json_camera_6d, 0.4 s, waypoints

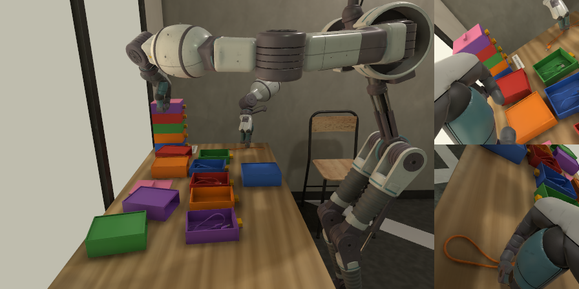R 167 6 1584, 5 95 31, -33 30 -89, 0, tips 24 49 147, 26 64 147, 9 54 87. L -198 -125 1076, 3 95 31, -4 31 -95, 24, tips 24 -27 133, 25 -89 136, 9 -54 93. Base. Camera 509, -3 -95 -31
{"right": {"position": [0.167, 0.006, 1.584], "rotation": [0.943, 0.056, -0.329, -0.330, 0.304, -0.893], "gripper": 0.000, "thumb": [0.024, 0.049, 0.147], "index": [0.026, 0.064, 0.147], "middle": [0.009, 0.054, 0.087]}, "left": {"position": [-0.198, -0.125, 1.076], "rotation": [0.999, -0.018, -0.049, -0.041, 0.308, -0.951], "gripper": 0.024, "thumb": [0.024, -0.027, 0.133], "index": [0.025, -0.089, 0.136], "middle": [0.009, -0.054, 0.093]}, "base": [0.000, 0.000, 0.000]}

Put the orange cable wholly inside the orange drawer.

{"right": {"position": [0.167, 0.010, 1.585], "rotation": [0.942, 0.056, -0.330, -0.331, 0.298, -0.895], "gripper": 0.047, "thumb": [0.021, 0.014, 0.151], "index": [0.021, 0.103, 0.151], "middle": [0.008, 0.054, 0.092]}, "left": {"position": [-0.197, -0.125, 1.076], "rotation": [0.999, -0.018, -0.049, -0.041, 0.308, -0.950], "gripper": 0.024, "thumb": [0.024, -0.027, 0.133], "index": [0.025, -0.089, 0.136], "middle": [0.009, -0.054, 0.093]}, "base": [0.000, 0.000, 0.000]}
